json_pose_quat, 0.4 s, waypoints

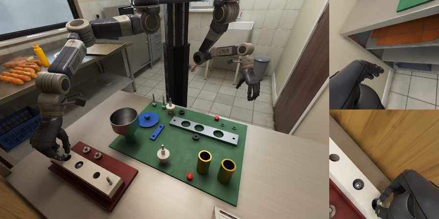R 517 -616 908, 0 0 -100, 89 -46 0, 5, tips 15 32 125, 16 58 126, 7 45 63, -10 42 56, -22 42 51. L 302 269 833, -9 0 -100, -100 0 9, 96, tips 15 12 123, 21 -106 124, 4 -106 125, -13 -107 122, -28 -104 102. Base. Camera 898 -341 1321, -76 17 -63, 26 96 -6
{"right": {"position": [0.517, -0.616, 0.908], "rotation": [0.000, -0.854, -0.520, 0.000], "gripper": 0.005, "thumb": [0.015, 0.032, 0.125], "index": [0.016, 0.058, 0.126], "middle": [0.007, 0.045, 0.063], "ring": [-0.010, 0.042, 0.056], "little": [-0.022, 0.042, 0.051]}, "left": {"position": [0.302, 0.269, 0.833], "rotation": [0.031, 0.705, -0.707, -0.032], "gripper": 0.096, "thumb": [0.015, 0.012, 0.123], "index": [0.021, -0.106, 0.124], "middle": [0.004, -0.106, 0.125], "ring": [-0.013, -0.107, 0.122], "little": [-0.028, -0.104, 0.102]}, "base": [0.000, 0.000, 0.000]}

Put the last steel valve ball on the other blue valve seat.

{"right": {"position": [0.517, -0.616, 0.904], "gripper": 0.000, "thumb": [0.016, 0.040, 0.121], "index": [0.017, 0.050, 0.123], "middle": [0.007, 0.045, 0.062], "ring": [-0.011, 0.043, 0.056], "little": [-0.021, 0.042, 0.051]}}
